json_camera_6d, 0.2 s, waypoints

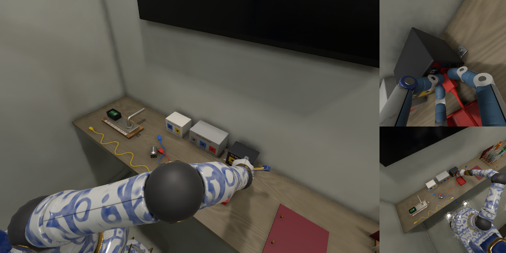R 237 180 797, 31 9 95, -36 93 3, 12, tips 0 -5 142, 18 7 145, -17 5 144. Base. Camera 705, 2 -76 -65
{"arm": {"position": [0.237, 0.180, 0.797], "rotation": [0.881, 0.346, -0.323, -0.355, 0.934, 0.031], "gripper": 0.012, "thumb": [0.000, -0.005, 0.142], "index": [0.018, 0.007, 0.145], "middle": [-0.017, 0.005, 0.144]}, "base": [0.000, 0.000, 0.000]}

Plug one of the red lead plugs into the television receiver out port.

{"arm": {"position": [0.230, 0.188, 0.791], "rotation": [0.845, 0.373, -0.383, -0.378, 0.924, 0.065], "gripper": 0.028, "thumb": [0.000, -0.020, 0.144], "index": [0.023, 0.013, 0.145], "middle": [-0.022, 0.010, 0.145]}, "base": [0.000, 0.000, 0.000]}
